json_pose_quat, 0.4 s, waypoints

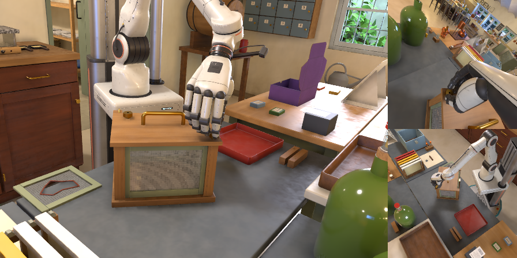R 604 52 951, 0 1 -100, 68 -73 -1, 14, tips 25 52 174, 31 89 178, 6 85 176, -18 84 172, -39 87 155. Base. Camera 1278 -424 1282, -79 48 -38, 49 87 8
{"arm": {"position": [0.604, 0.052, 0.951], "rotation": [0.006, -0.931, -0.364, -0.001], "gripper": 0.014, "thumb": [0.025, 0.052, 0.174], "index": [0.031, 0.089, 0.178], "middle": [0.006, 0.085, 0.176], "ring": [-0.018, 0.084, 0.172], "little": [-0.039, 0.087, 0.155]}, "base": [0.000, 0.000, 0.000]}

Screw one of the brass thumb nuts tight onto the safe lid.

{"arm": {"position": [0.602, 0.051, 0.946], "rotation": [0.004, -0.999, 0.042, 0.009], "gripper": 0.015, "thumb": [0.022, 0.049, 0.175], "index": [0.030, 0.086, 0.177], "middle": [0.006, 0.086, 0.177]}}
